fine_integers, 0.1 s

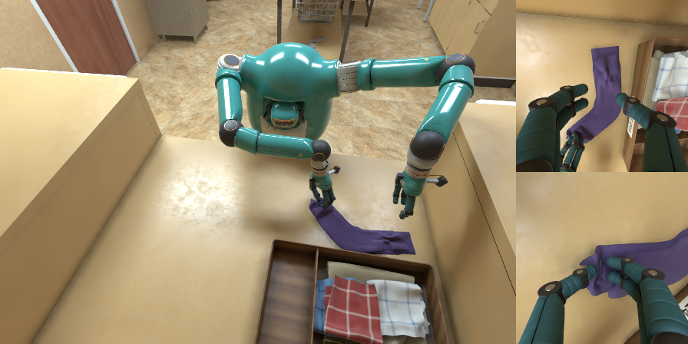R 415 193 21, 15 17 -97, 68 69 23, 13, tips 0 -15 144, 12 15 146, -12 14 146. L 491 419 162, 13 7 -99, 99 -1 13, 39, tips 0 29 146, 12 -28 147, -12 -28 147. Base. Camera 1010 120 878, -62 -17 -77, -22 98 -5
41548,19258,2061,11543,28196,3278,1259,0,-1505,14403,1152,1486,14557,-1151,1443,14567,49119,41858,16203,21890,21875,2146,3929,0,2869,14558,1152,-2783,14672,-1151,-2758,14695,0,0,0

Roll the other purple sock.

41687,19393,2012,11544,28192,3292,1017,0,-1475,14563,1152,1355,14675,-1151,1259,14674,49125,41852,16201,21893,21874,2144,3961,0,2821,14551,1151,-2819,14666,-1152,-2703,14687,-10,3,0
